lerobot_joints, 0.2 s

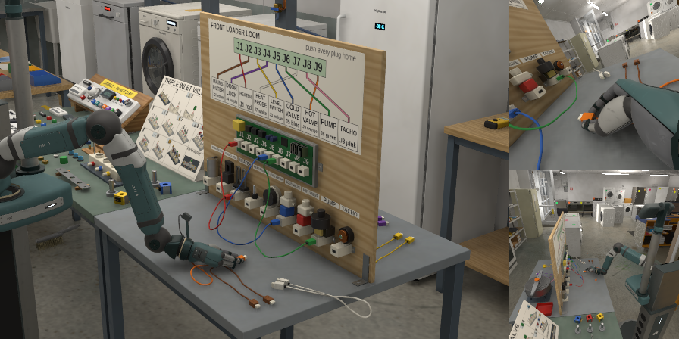R joints -36 66 98 -56 76, 591 435 11, 23 89 -39, 97 -25 0, 6, tips 16 31 125, 16 60 125, 7 44 67. Torso joints 668. Base. Camera 2029 -994 995, -65 68 -33, 72 69 -1
{"j1.pos": -36.3, "j2.pos": 65.5, "j3.pos": 98.0, "j4.pos": -55.6, "j5.pos": 75.7, "grip.pos": 6, "thumb_x.pos": 16.1, "thumb_y.pos": 30.7, "thumb_z.pos": 124.5, "index_x.pos": 15.6, "index_y.pos": 60.0, "index_z.pos": 125.3, "middle_x.pos": 6.9, "middle_y.pos": 43.9, "middle_z.pos": 66.7, "t1.pos": 668.4, "forward.pos": 0.0, "left.pos": 0.0, "turn_left.pos": 0.0}

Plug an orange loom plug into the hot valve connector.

{"j1.pos": -36.3, "j2.pos": 65.5, "j3.pos": 98.1, "j4.pos": -55.5, "j5.pos": 75.6, "grip.pos": 0, "thumb_x.pos": 16.1, "thumb_y.pos": 34.9, "thumb_z.pos": 123.5, "index_x.pos": 16.0, "index_y.pos": 55.6, "index_z.pos": 124.0, "middle_x.pos": 6.9, "middle_y.pos": 43.9, "middle_z.pos": 67.2, "t1.pos": 668.4, "forward.pos": 0.0, "left.pos": 0.0, "turn_left.pos": 0.0}
